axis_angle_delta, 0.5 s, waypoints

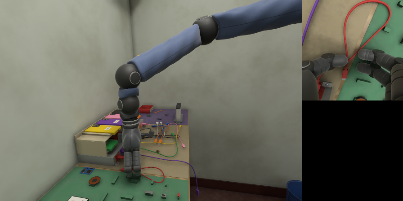R 810 113 808, -6 8 -100, -56 83 10, 18, tips 0 -22 159, 15 20 161, -15 19 160. Base. Camera 495 499 1200, 49 -84 -23, -87 -49 -5

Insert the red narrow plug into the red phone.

position: 3.2 -0.7 4.3; rotation: -0.06 -0.37 -0.93 15.9; gripper: 1.8; thumb: 0.0 0.1 0.1; index: 0.0 0.0 0.0; middle: 0.0 -0.1 0.0
